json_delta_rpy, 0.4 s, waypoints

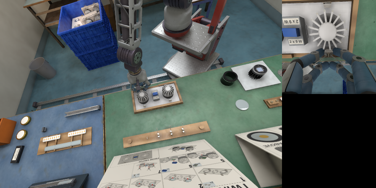R 717 74 36, 0 0 -100, 78 -62 0, 16, tips 18 -16 146, 18 16 147, -18 7 146, -18 -7 146. Base. Camera 926 407 655, -25 -43 -87, -66 73 -17

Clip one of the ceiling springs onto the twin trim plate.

{"arm": {"position": {"x": -10.4, "y": -13.4, "z": 28.5}, "grip": 0.20, "thumb": {"thumb_x": 0.1, "thumb_y": -6.3, "thumb_z": 0.1}, "index": {"index_x": 0.0, "index_y": 6.0, "index_z": -0.6}, "middle": {"middle_x": 0.0, "middle_y": 7.9, "middle_z": 0.1}, "ring": {"ring_x": 0.0, "ring_y": -7.4, "ring_z": 0.1}}, "base": {"forward": -0.1, "left": 0.1, "turn_left": 0.0}}
